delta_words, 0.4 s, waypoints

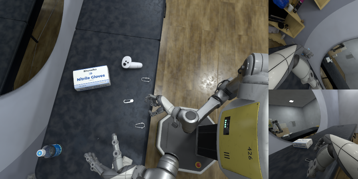R 66 901 150, -78 62 -9, -29 -23 93, 26, tips 15 21 122, 17 80 123, 7 47 80, -11 43 71. L -120 613 -41, -52 19 83, 76 -34 56, 104, tips 9 10 133, 25 -112 135, 7 -113 135, -11 -113 131. Camera 1724, 0 96 26, 100 1 0

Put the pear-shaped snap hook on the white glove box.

R right 31 down 20 near 31 tipnear 13 cw 7 tipright 1 open 1t500500500i500500500m500500500r500500501 L right 0
